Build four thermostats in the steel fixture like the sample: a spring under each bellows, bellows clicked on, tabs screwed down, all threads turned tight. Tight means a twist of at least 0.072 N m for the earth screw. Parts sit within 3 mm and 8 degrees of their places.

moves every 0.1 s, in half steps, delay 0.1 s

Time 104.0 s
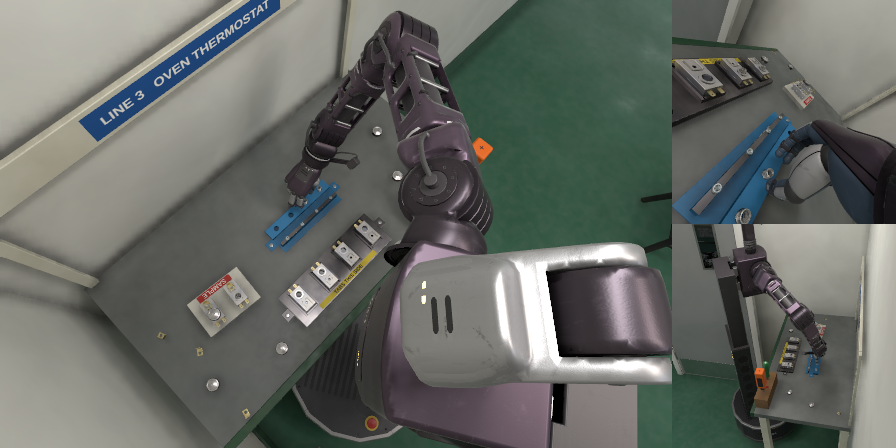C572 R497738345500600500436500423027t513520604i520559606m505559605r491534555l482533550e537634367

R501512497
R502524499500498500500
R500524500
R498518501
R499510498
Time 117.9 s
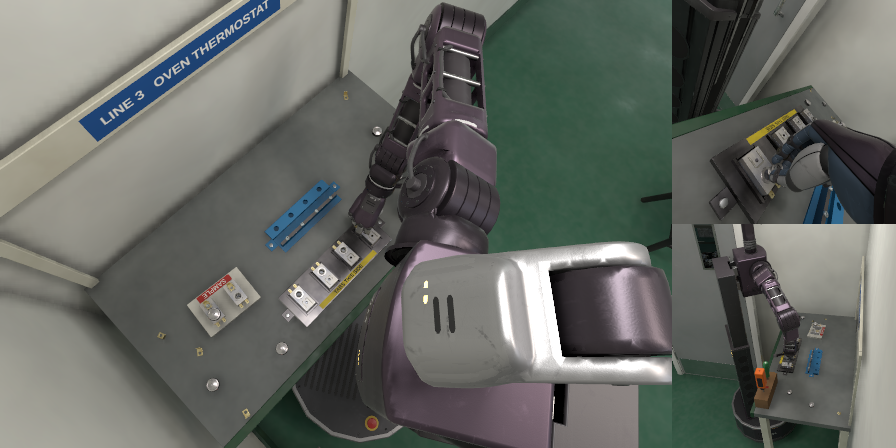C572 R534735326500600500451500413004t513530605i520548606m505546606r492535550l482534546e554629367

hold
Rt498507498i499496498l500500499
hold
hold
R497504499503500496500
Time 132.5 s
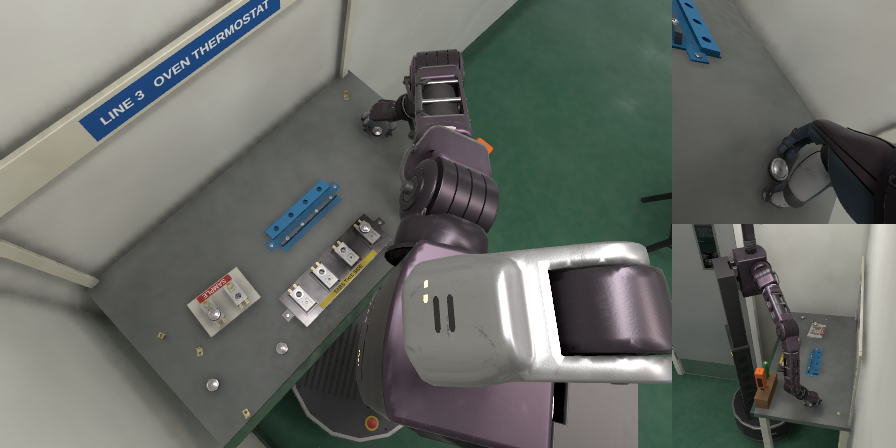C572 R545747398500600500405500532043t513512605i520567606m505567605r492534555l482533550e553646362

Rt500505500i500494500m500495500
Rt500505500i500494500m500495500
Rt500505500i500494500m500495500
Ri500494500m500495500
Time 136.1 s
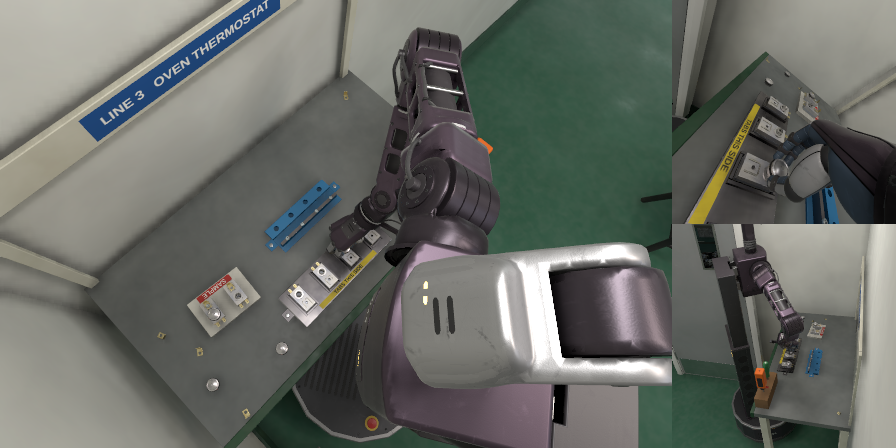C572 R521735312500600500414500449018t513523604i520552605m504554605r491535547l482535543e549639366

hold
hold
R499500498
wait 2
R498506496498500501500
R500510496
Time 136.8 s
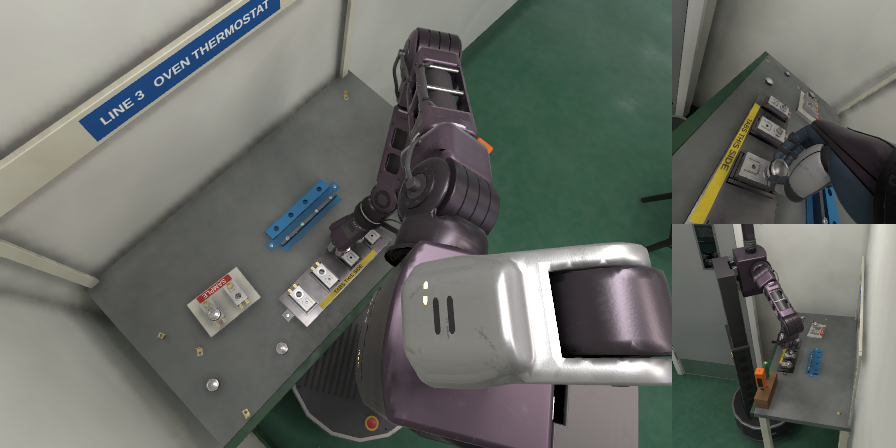C572 R521735312500600500414500449018t513523604i520552605m504554605r491535547l482535543e549639366

R501514497498500501500
R501514497
R499512498
R499508498
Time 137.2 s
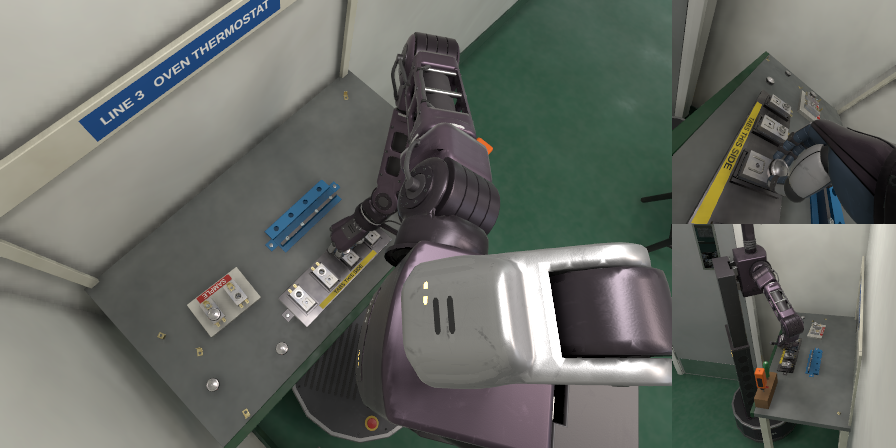C572 R521737312499600499414499449018t513523604i520552605m504554605r491535547l482535543e548641365

hold
hold
R499500498t500517495i498491497m500491497r500501500
Rt500506499i499497499m500497499
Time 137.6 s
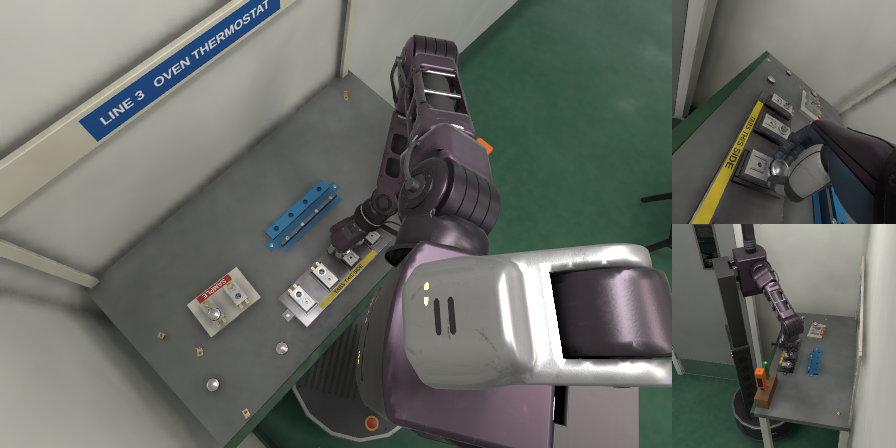C572 R521739312499600499414498449018t513523604i520552605m504554605r491535547l482535543e548642365

Rt500499500i500501500m500501500r500499500
R499498498t501497500i500503500m500503500r500499500
R499484498t501496500i500505500m500505500
R498468501500498500500t500489500i500515500m500513500r500500503l500500502
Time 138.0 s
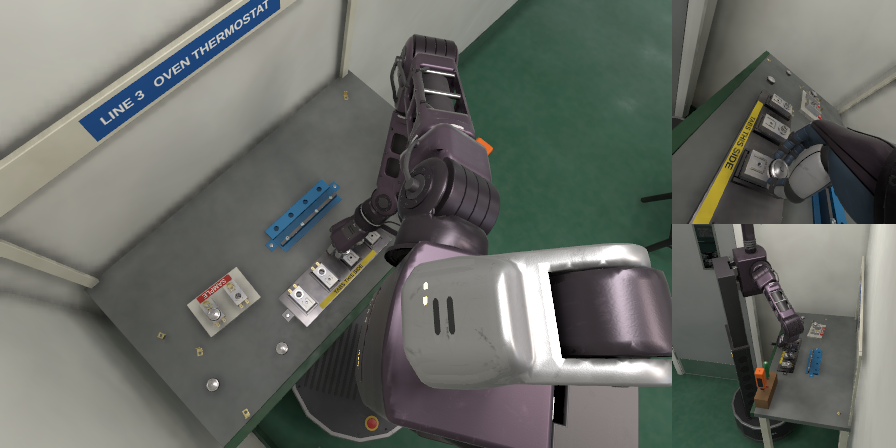C572 R521738312499600499414498449023t513520604i520555605m504556605r491535547l482535543e548642365

R493466503500480500500t500491500i500512500m501510500r500499503l500499503
R486474509502460499500t499495500m501506500r500499506l500498505
R480482514502444499500l500499503
R477484517502436499500l500500503
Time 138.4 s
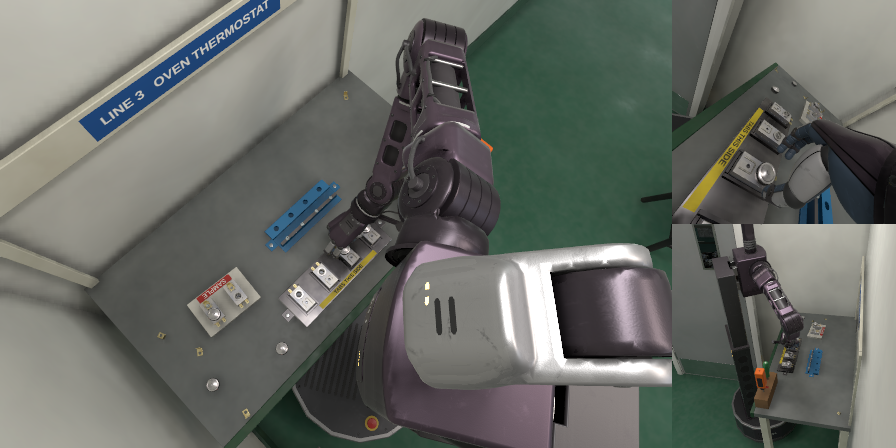C572 R520732313499600499425499434043t513512605i520567605m505567605r492534552l482533547e549636366

R477486517500434500500i500499500r500500502
R477484513500436500500r500500502
R474486501500438500500l501500501
R463486487502438499500e417490497
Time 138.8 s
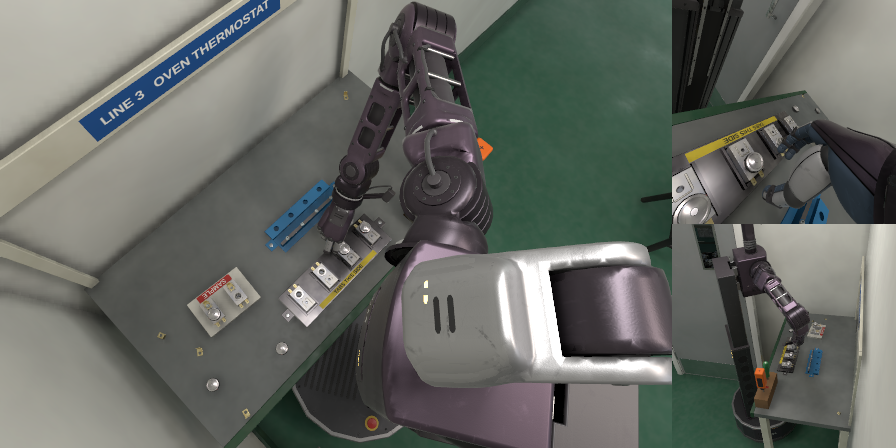C572 R516729317499600499462499408042t512512605i520566605m505567605r492534555l481534549e543630368

R464492471502456499500e423500492
R470498461e433504490
R479502455502500499500l500499501e446508488
R482500453500506500500e468518489
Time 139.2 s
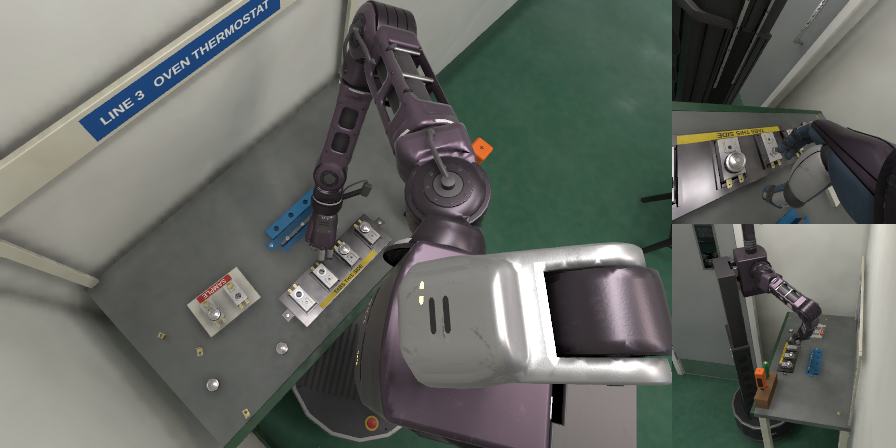C572 R509728311500600500486500401042t512512605i520566605m505567605r492534555l482533549e527629367

R483500450e497528493
R477502438500508500500e520552491
R467506416500514500500
R457506394500520500500
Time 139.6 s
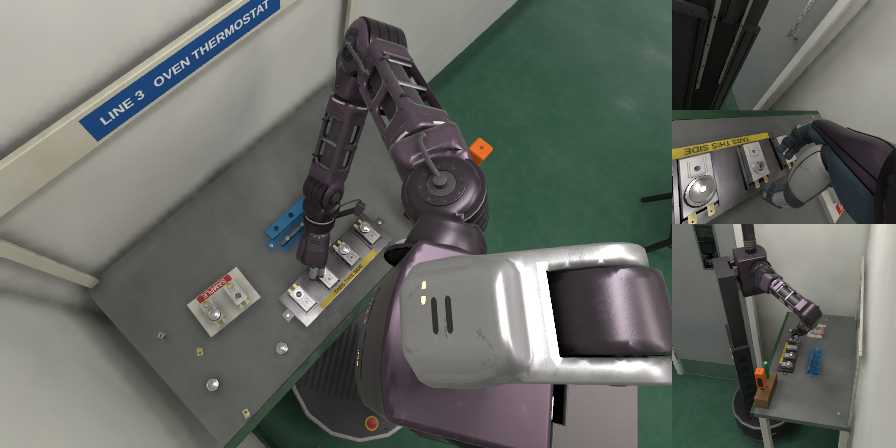C572 R505729300500600500482500402042t512512605i520566605m505567605r492534555l482532550e524635365

R452506384501522502500
R449508383501522502500
R451510382499522503500
R452514385498520501500
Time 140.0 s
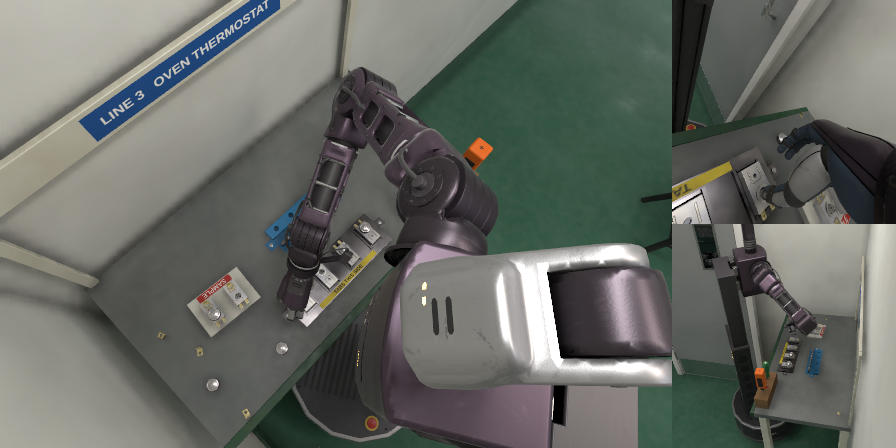C572 R495731278500600501467501405042t512512605i520566605m505567605r492534555l482532550e524655356

R458522396500518500500
R465530412500514500500
R479532441501508502500
R489528468499504503500
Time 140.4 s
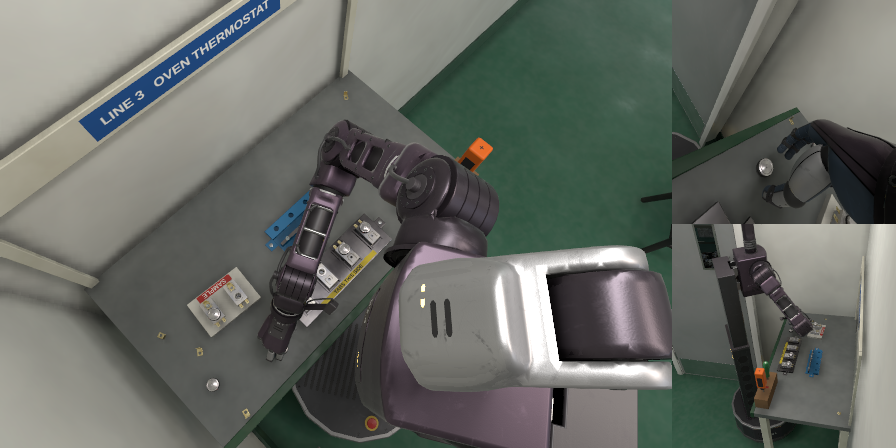C572 R487736259501600500457501410042t512512605i520566605m505567605r492534555l482532550e518671341

R495522485
R497516495500502500500
R498510496
R499506498
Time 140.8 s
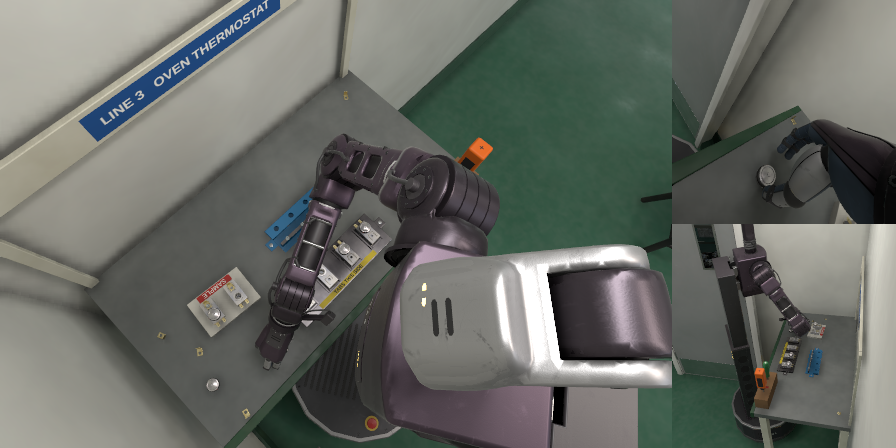C572 R486740256500600500455500410042t512512605i520566605m505567605r492534555l482532550e518675336

hold
hold
hold
R499502498
hold
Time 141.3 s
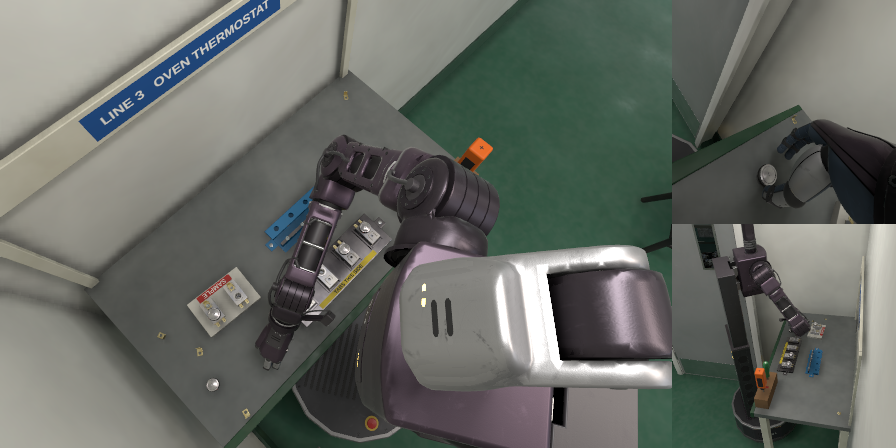C572 R486740256500600500455500411042t512512605i520566605m505567605r492534555l482532550e518675335

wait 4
R502500499
hold
hold
hold
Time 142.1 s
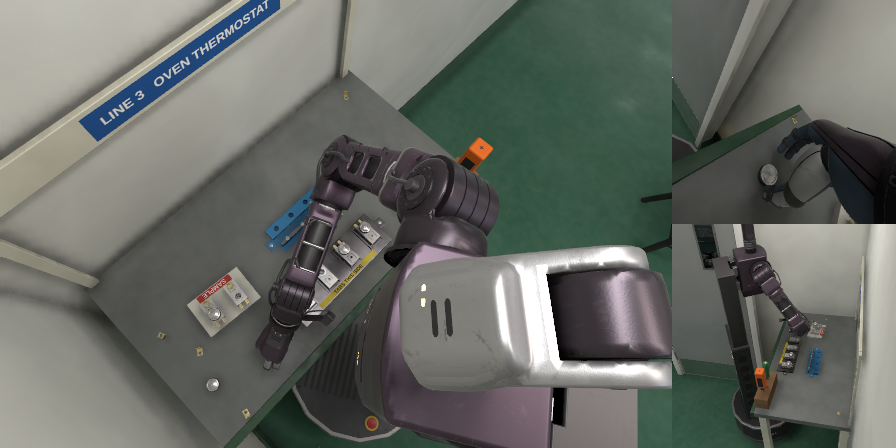C572 R486741256500600500455500411042t512512605i520566605m505567605r492534555l482532550e518675335

R500514500
R500528500
R500530500
R499520498
R499512498
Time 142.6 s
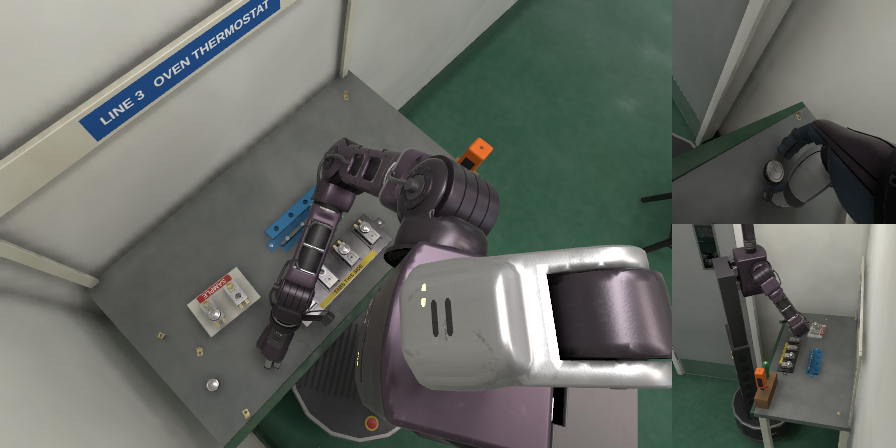C572 R486745256500600500455500411042t512512605i520566605m505567605r492534555l482532550e519676334

R499508498
R501504497
hold
hold
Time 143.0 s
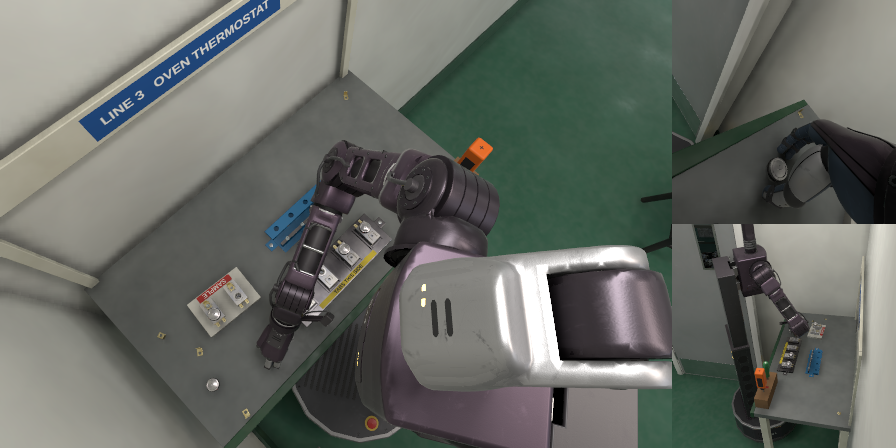C572 R486747256500600500455500411042t512512605i520566605m505567605r492534555l482532550e519676333

hold
Rt500505500i500495500m500495500
hold
Rt500505500i500495500m500495500
Rt500505500i500494500m500495500
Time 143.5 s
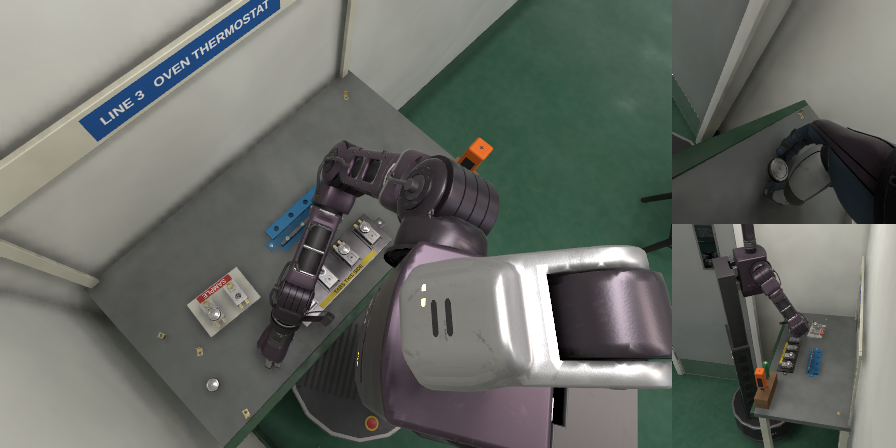C572 R486747256500600500455500411034t513516605i520562605m505562605r492534555l482532550e519676333

Rt500504500i500494500m500495500
Rt500504500i500494500m500495500
Rt500505500i500494500m500495500
Rt500505500i500494500m500495500
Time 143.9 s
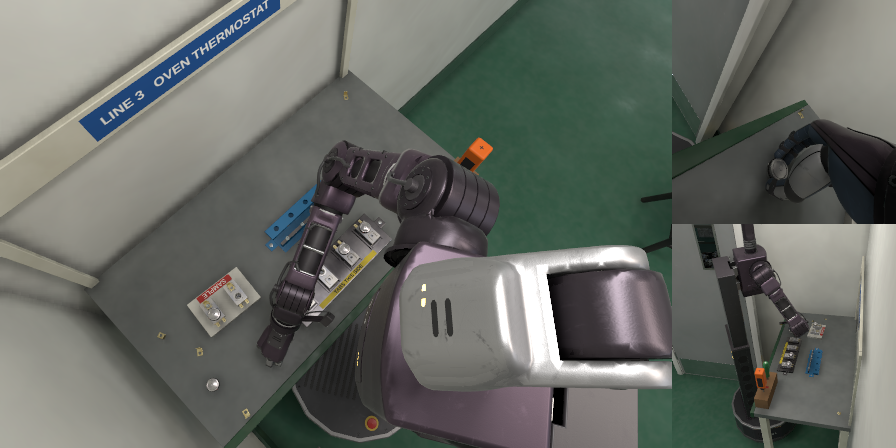C572 R486747256500600500455500411024t513520605i520556606m505557605r492534555l482532550e519676333

Rt500500499i500498500m500497500
Rt501510497i499496498m500497498r500500499l500500499
Rt502519494i498492497m500493497r500500498l501500498
Rt503526491i498489496m500490495r500500497
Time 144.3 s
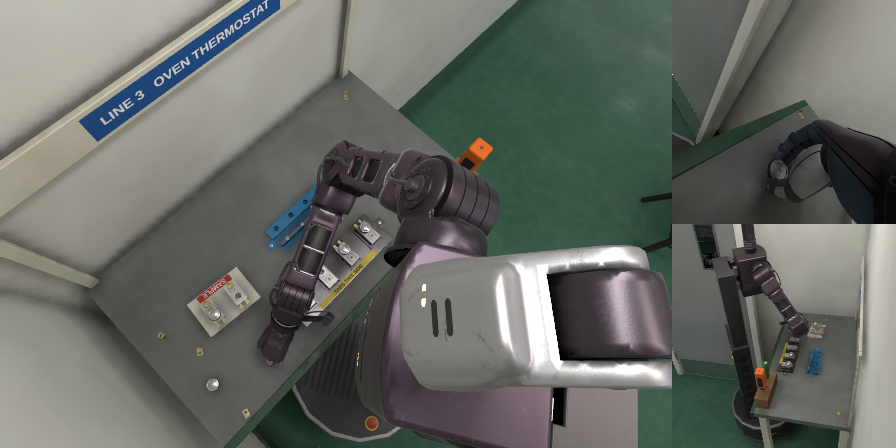C572 R486747256500600500455500411020t513521604i520553605m505555605r492534555l482532550e519676333

R501490502t502523492l501500498
R504470509i498488496m499489495r500500498l501500498
R514452529500502500500r500500498
R529442557500504500500r500500498l500500498
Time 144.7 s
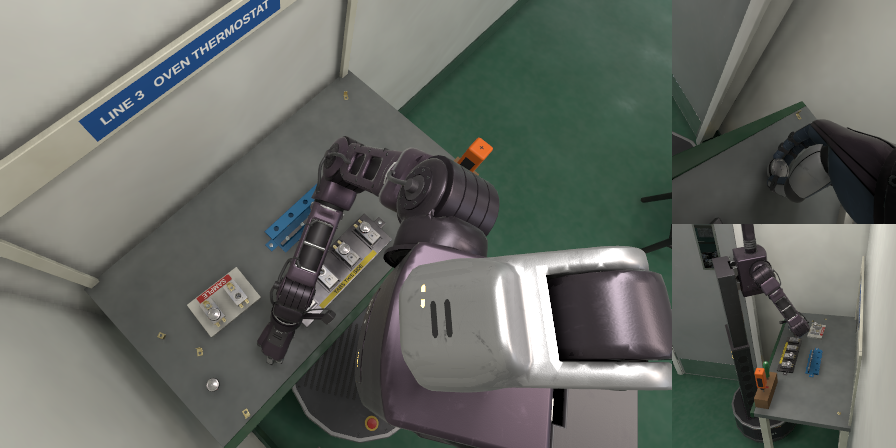C572 R486743258500600500455500411018t513523604i520553605m505555605r492533552l483533547e519675335

R543444581500504500500
R552454595500506500500r500500498l500500498
R555464602500506500500
R555472607500506500500
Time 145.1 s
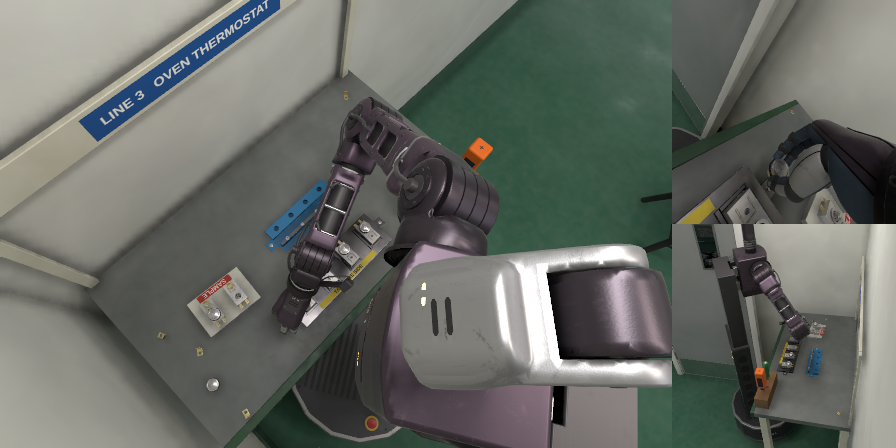C572 R494733272500600500452500412018t513523604i520553605m504555605r492533550l482533546e529666349

R551482602500506500500r500501498l500501499
R546496589499506498500
R537512569
R523524544502502499500
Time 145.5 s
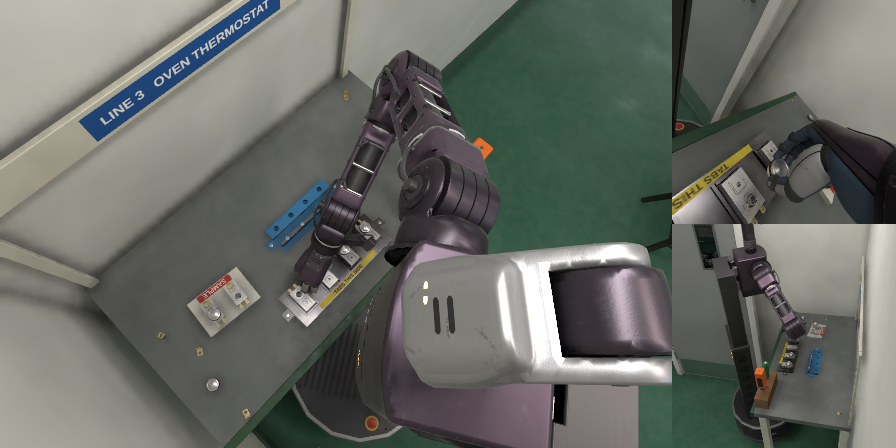C572 R506730294500600500448500414018t513523604i520553605m504555605r492534548l482533544e542650362

R510526522
R503522505
R500514500r500501499l500501499
R499508498
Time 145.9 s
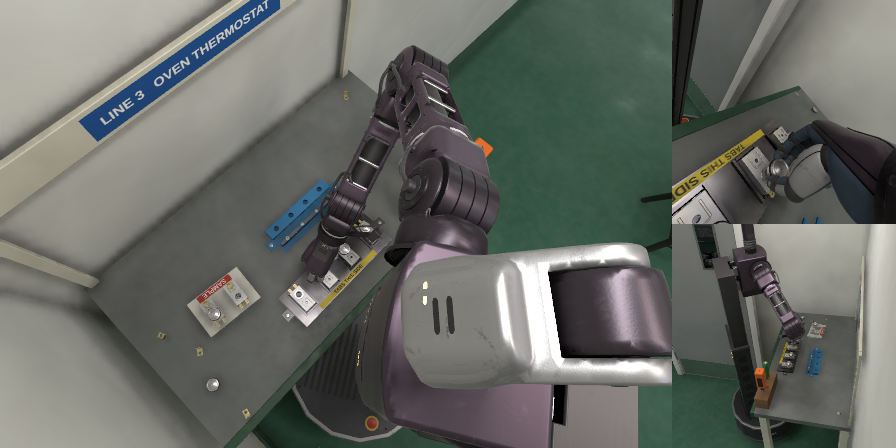C572 R508734299500600500448500415018t513523604i520553605m504555605r492534548l482534544e545647362

R499504498
hold
R499502498t501522493r499501499l500501500
hold
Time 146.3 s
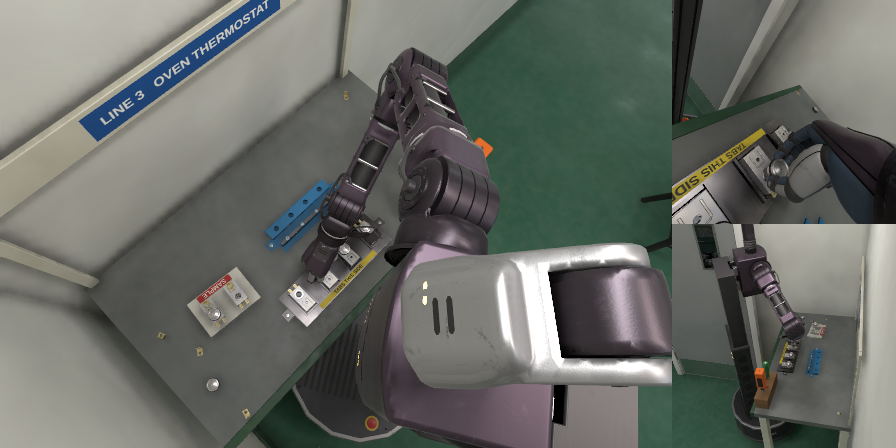C572 R508735299500600500448500415018t513523604i520553605m504555605r492535547l482535543e545648362

hold
hold
R502504499497500499500
R503508501496502500500
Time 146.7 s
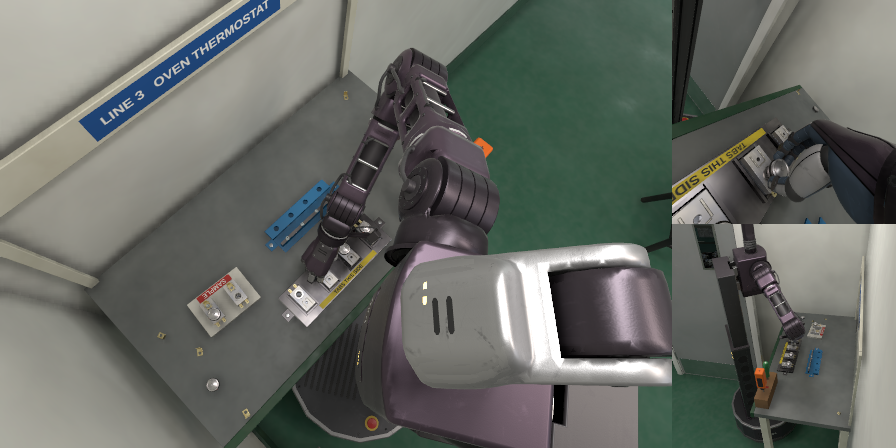C572 R508736299500600500448500415018t512523604i520552605m504555605r491536547l482535543e545648362

R503512501
R502514499
R499510498
R499508498
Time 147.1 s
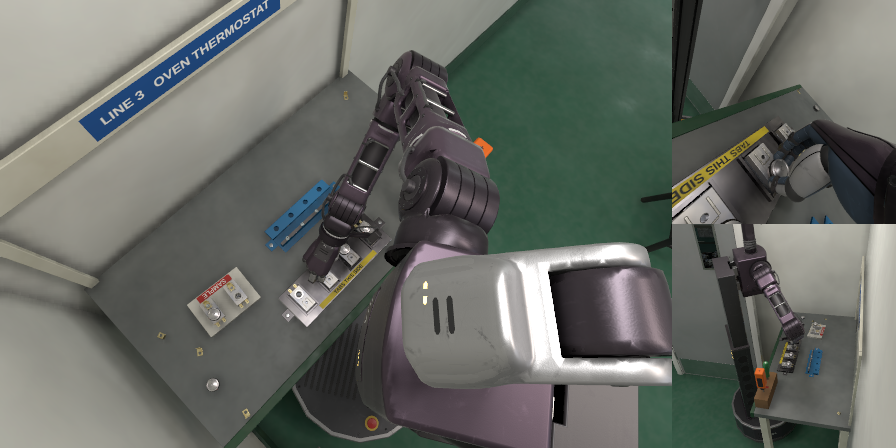C572 R509738299500600498447498415018t512523604i520552605m504555605r491536547l481535543e545649362

R499504498
hold
R499502498
hold
Rt503523491
Rt501512497i499494498m500495498
R499500498t499500500i500499500m500499500
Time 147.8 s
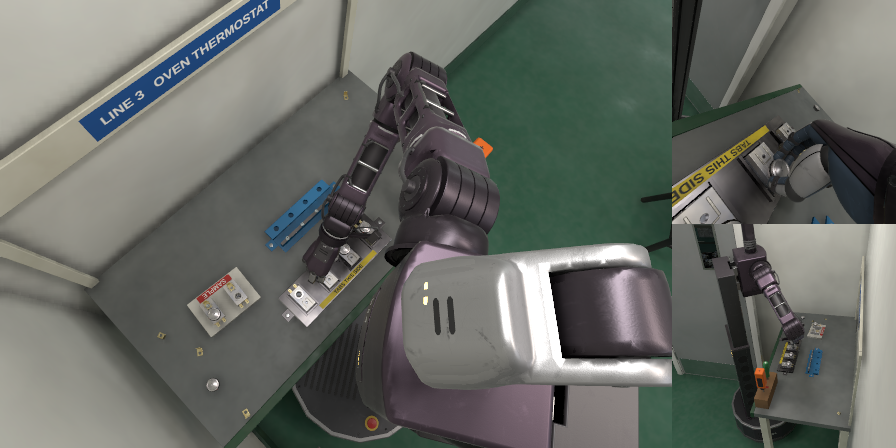C572 R508738299500600498447498415018t512523604i520552605m504554604r491536547l481535543e545650361

Rt500498500i500502500m500502500
Rt500496500i500504500m500504500
R499492498t501491500i500513500m500511500r500500501l500500501
R498476496t501490500i500515500m500513501r500498505l501498504
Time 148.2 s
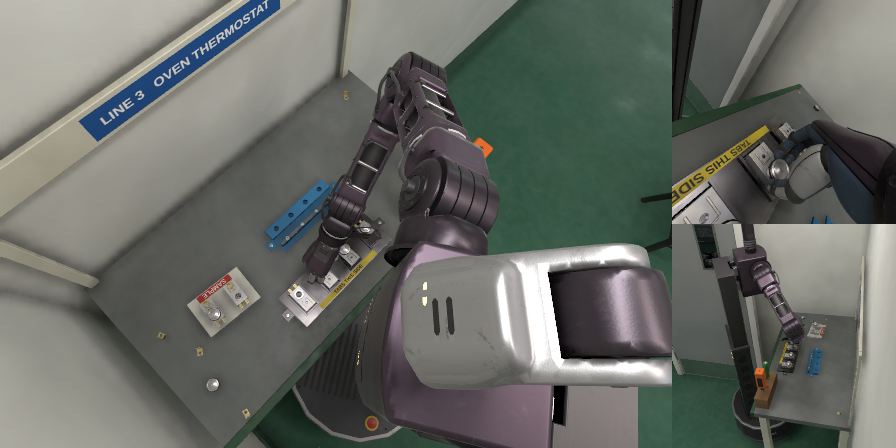C572 R508738299500600498447499415025t511519605i520555605m504557604r491536547l481535543e545650361

R490466489t501493500i500510500m501508501r500499504l500499503
R480462476t501498500m501502500r501498504l501498504
R467468463r500500504l500500502
R452476450500502500500t500501500e462524489
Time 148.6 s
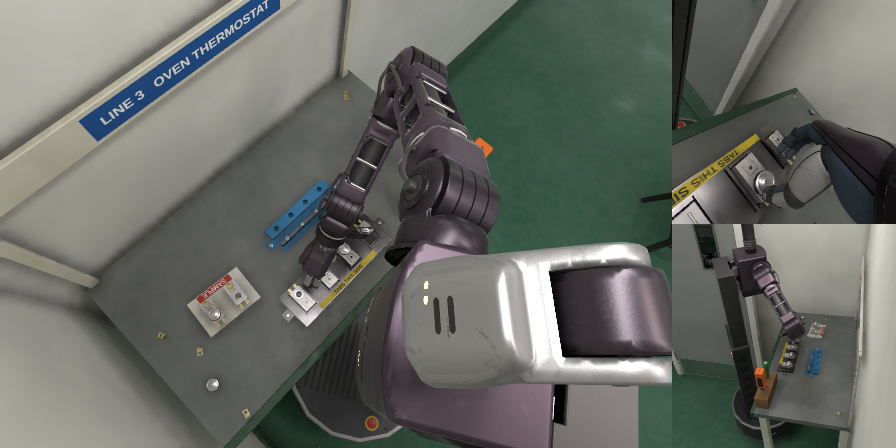C572 R506732296500600498447499415043t513511605i520567605m505567605r492534552l482533547e544648362

R441486437l500500501
R434492430500502500500r500500502l500500501
R428496423500504500500
R423500417l500500501
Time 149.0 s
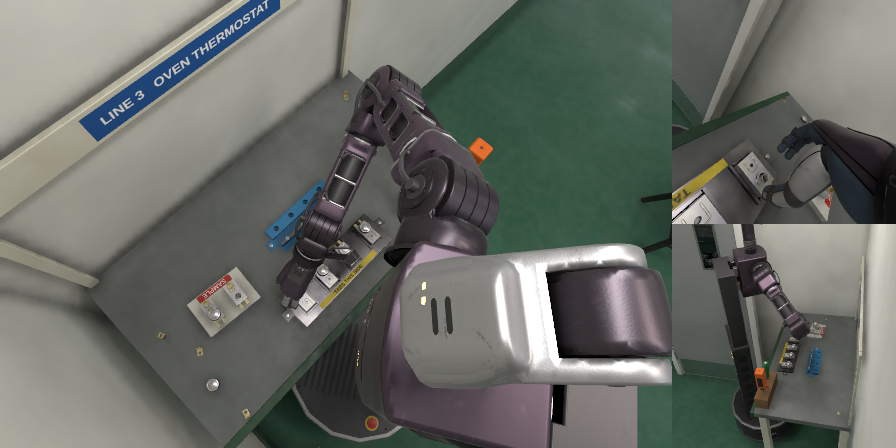C572 R494729284500600498446499416042t513512605i520567605m505566605r491534555l482534548e535655358

R420504412502504499500
R414506408
R414508408501504502500
R414508408501504502500
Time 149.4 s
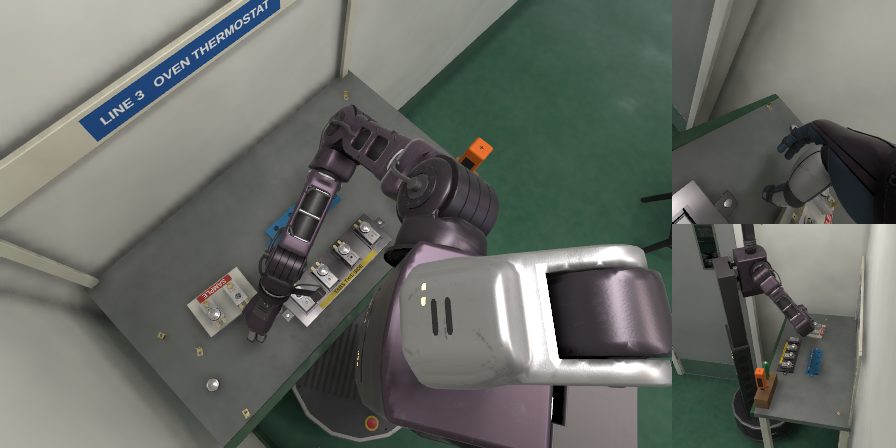C572 R477730266501600499444500417042t513512605i520567605m505566605r492534555l481534549e519667346

R417510409501504502500e423524412
R418512411
R422518415501504502500
R430524422
